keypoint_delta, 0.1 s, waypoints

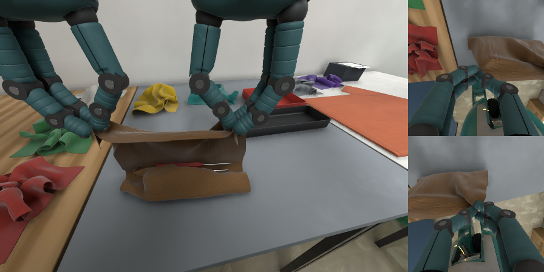R 36 83 143, 2 100 -9, 100 -2 0, 0, tips 0 -7 146, 12 4 147, -12 4 147. L -125 84 140, 2 100 -8, 100 -2 4, 0, tips 0 7 145, 12 -4 146, -12 -4 147. Base. Head -12 38. Camera 248, 0 61 79, 100 0 0

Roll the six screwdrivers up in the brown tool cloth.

R499518482503497481503496481t500514494i500489495m500488495 L499518482503496480503497480t500486493i500510496m500511495 B500500500 E496498
